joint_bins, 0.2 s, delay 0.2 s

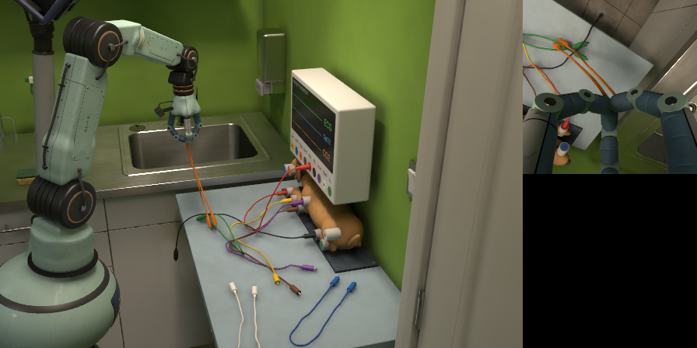R joints -45 9 100 -6 66 -43, 316 309 237, 0 -1 -100, -2 100 -1, 0, tips 0 -6 133, 8 4 134, -6 3 134. Torso joints 282. Camera 130 -1302 887, 23 88 -43, 97 -25 -1

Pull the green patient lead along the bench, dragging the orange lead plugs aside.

128 128 128 128 128 128 0 128 128 128 128 128 128 128 128 128 128
